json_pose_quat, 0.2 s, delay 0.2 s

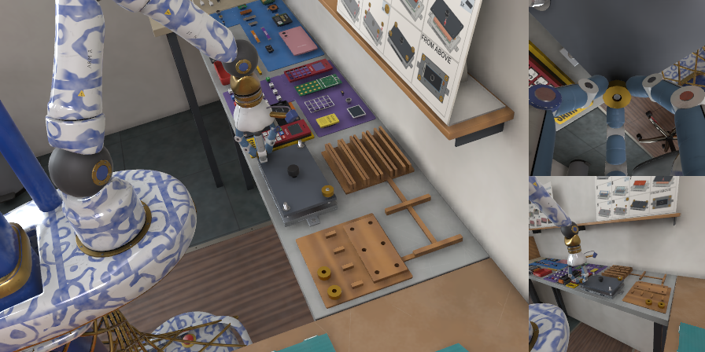R 420 71 907, 0 0 -100, -96 -29 0, 20, tips 0 -18 147, 15 10 146, -17 8 147. Base. Camera 189 -841 1695, 18 72 -68, 91 -38 -17
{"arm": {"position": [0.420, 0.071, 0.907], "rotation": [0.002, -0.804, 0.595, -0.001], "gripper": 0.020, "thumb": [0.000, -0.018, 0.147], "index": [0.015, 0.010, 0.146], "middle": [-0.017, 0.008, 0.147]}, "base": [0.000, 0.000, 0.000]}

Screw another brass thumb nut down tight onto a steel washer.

{"arm": {"position": [0.420, 0.070, 0.907], "rotation": [0.002, -0.954, 0.301, 0.000], "gripper": 0.026, "thumb": [0.000, -0.022, 0.147], "index": [0.018, 0.011, 0.146], "middle": [-0.020, 0.010, 0.147]}}
